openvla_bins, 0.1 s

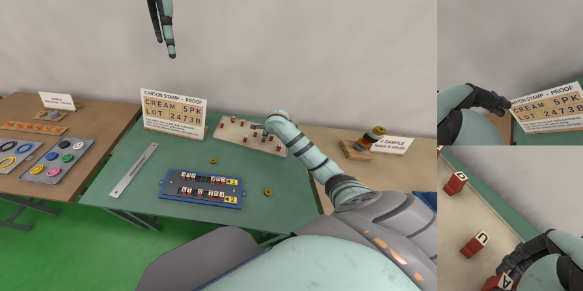R 230 -45 725, -2 64 77, 37 -71 60, 13, tips 13 26 104, 21 52 106, 5 52 105. L -105 -206 295, -3 63 77, 39 72 -57, 81, tips 13 10 103, 20 -89 104, 5 -89 105. Base. Head -23 47. Camera 571, 3 -63 -77

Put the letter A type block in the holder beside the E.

125 125 114 128 114 117 1 128 128 128 128 128 128 128 128 128 128 128 128 128 128 128 255 128 128 128 128 128 128 128 128 128 128 128 128 128 128
